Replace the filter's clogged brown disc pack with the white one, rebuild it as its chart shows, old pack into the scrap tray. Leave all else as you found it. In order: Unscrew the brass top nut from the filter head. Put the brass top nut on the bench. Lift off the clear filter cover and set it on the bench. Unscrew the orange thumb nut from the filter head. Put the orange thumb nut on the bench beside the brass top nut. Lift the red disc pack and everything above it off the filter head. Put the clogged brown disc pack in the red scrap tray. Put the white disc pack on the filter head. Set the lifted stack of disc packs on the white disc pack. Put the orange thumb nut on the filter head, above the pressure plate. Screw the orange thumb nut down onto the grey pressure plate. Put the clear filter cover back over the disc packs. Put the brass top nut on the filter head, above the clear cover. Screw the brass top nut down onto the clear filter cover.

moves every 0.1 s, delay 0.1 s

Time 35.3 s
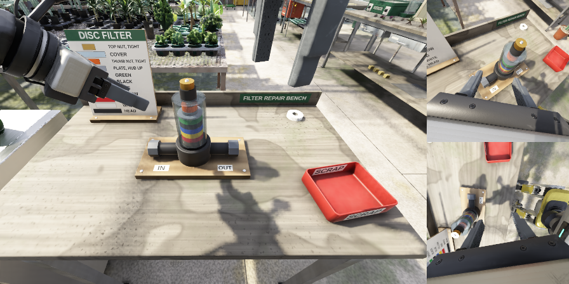C544 R514523305500600500532500405062e580482279 L461547330550571549571500429065e374518263 E500543

R468503538500507500500
R468506538501506500500e458505515
R468508537501506501500e457508513
R469511536501506501500e457513514
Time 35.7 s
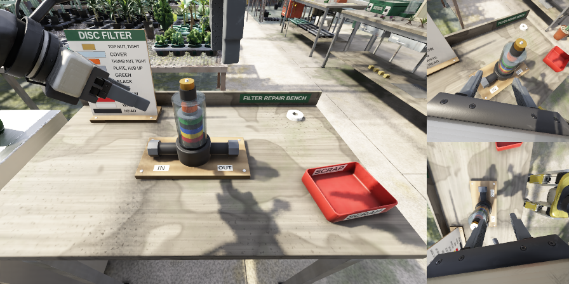C544 R499525322501600499522499402052e561483288 L461547330550571549571500429065e374518263 E500543

R470514535501506500500e457517513
R475520530501506500500e464518512
R482525522500505501500e476518509
R491526512500504501500
